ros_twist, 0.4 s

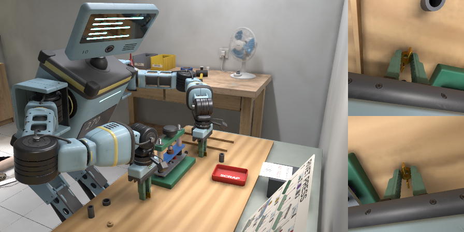R 425 -254 826, 0 0 -100, -16 -99 0, 20. L 540 94 826, 1 0 -100, -16 -99 0, 19. Base. Camera 773 -1002 1390, -29 90 -33, 95 31 -1

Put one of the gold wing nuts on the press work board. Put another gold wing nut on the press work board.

right_twist: {linear: {x: 0.000, y: 0.000, z: 0.000}, angular: {x: 0.00, y: 0.00, z: 0.00}}
right_gripper: {position: 0.044}
left_twist: {linear: {x: 0.000, y: 0.000, z: 0.000}, angular: {x: 0.00, y: 0.00, z: 0.00}}
left_gripper: {position: 0.044}
cmd_vel: {linear: {x: 0.000, y: 0.000}, angular: {z: 0.000}}
